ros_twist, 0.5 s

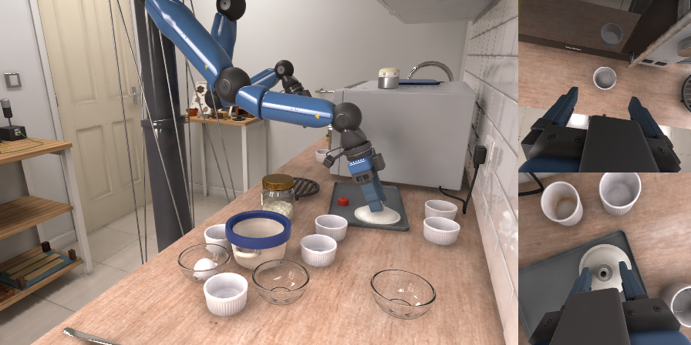R 733 -219 44, 41 0 -91, 0 -100 0, 52. L 404 235 150, 50 0 -86, 0 -100 0, 94. Base. Camera 833 -1075 391, -43 85 -31, 90 44 -2

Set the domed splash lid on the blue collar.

right_twist: {linear: {x: 0.001, y: 0.000, z: 0.000}, angular: {x: 0.00, y: 0.00, z: 0.00}}
right_gripper: {position: 0.000}
left_twist: {linear: {x: 0.000, y: 0.000, z: 0.000}, angular: {x: 0.00, y: 0.00, z: 0.00}}
left_gripper: {position: 0.094}
cmd_vel: {linear: {x: 0.000, y: 0.000}, angular: {z: 0.000}}
